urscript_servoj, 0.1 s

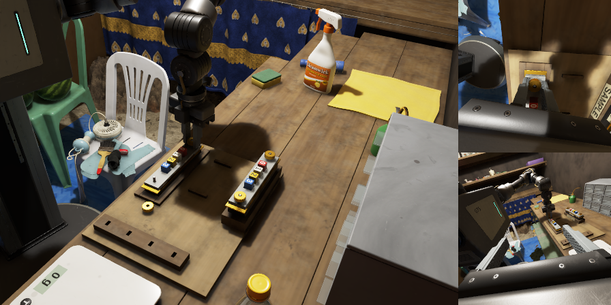R joints 32 61 11 127 -65 51 -98, 364 -262 332, -4 98 -20, 100 3 -2, 110. L joints 107 43 -117 120 -70 4 79, 452 293 61, 0 -1 -100, 100 6 0, 23. Torso joints 624. Camera 1031 -273 655, -49 62 -61, 76 65 5
servoj([0.5510, 1.0596, 0.1978, 2.2092, -1.1365, 0.8909, -1.7087]) # right
rq_move(0) # right
servoj([1.8751, 0.7442, -2.0453, 2.0996, -1.2264, 0.0651, 1.3775]) # left
rq_move(201) # left
set_torso([0.624])

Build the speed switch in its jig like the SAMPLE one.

servoj([0.5541, 1.0598, 0.1962, 2.2083, -1.1365, 0.8910, -1.7073]) # right
servoj([1.8988, 0.7296, -2.0821, 2.1046, -1.2037, 0.0638, 0.8837]) # left
rq_move(255) # left
